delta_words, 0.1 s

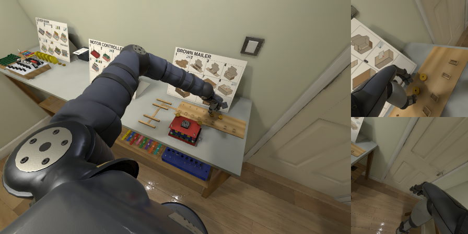R 545 293 -116, 0 100 0, 62 0 78, 96, tips 15 -12 123, 21 106 124, 4 106 125, -13 107 122, -28 104 102. L 219 572 518, 0 100 0, -77 0 -63, 32, tips 15 -23 125, 23 -70 125, 7 -70 125, -10 -40 66, -21 -39 59. Base. Head 38 50. Camera 623, 0 77 64, 100 0 0

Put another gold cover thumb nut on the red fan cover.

R right 0 L left 1 down 5 close 1t500500500i500500500r500500500l500500500 B500500500 E499500
